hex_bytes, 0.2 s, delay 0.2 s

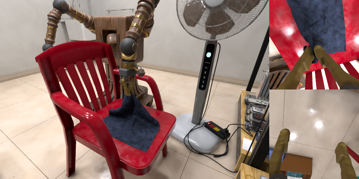R -577 374 1001, 0 100 0, 83 0 -56, 100. L -27 305 619, -1 100 -6, -57 -5 -82, 2. Camera 826, 0 42 91, 100 0 0

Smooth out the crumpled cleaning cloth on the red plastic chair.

8008008008008008000008038BC8EB7408337E3FFF
